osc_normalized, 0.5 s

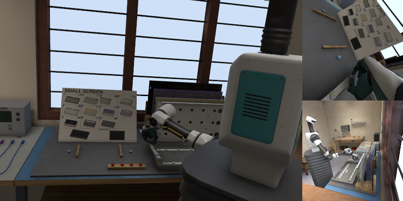R 547 -345 889, -2 -17 -98, 99 -17 1, 2, tips 17 33 107, 18 57 108, 6 44 68, -10 41 60, -22 41 55. Base. Camera -131 692 1433, 54 -81 -25, -82 -57 8

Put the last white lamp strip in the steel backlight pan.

[-0.292, -0.215, 0.014, -0.009, -0.005, 0.565, 1.00, 0.000, 0.000, 0.000, 0.000, 0.000, 0.000, 0.000, 0.000, 0.000, 0.000, 0.000, 0.000, 0.000, 0.000, 0.000, 0.000, 0.000, 0.000]
